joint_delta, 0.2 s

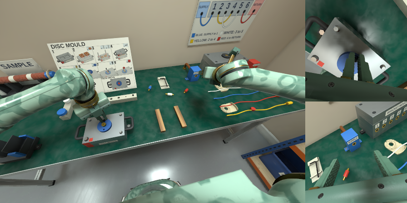R joints 77 75 -72 129 54 -93 -69, 553 -389 172, 76 -32 -56, -39 -92 -1, 77. L joints 82 40 -74 115 120 -123 -37, 453 155 85, -1 0 -100, 47 -88 0, 9. Torso joints 239. Base. Head -12 51. Camera 184 -16 487, 62 -13 -78, -21 -98 0

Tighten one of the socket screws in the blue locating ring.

R500501500501500500501500 L465490543502506459255491 B500500500
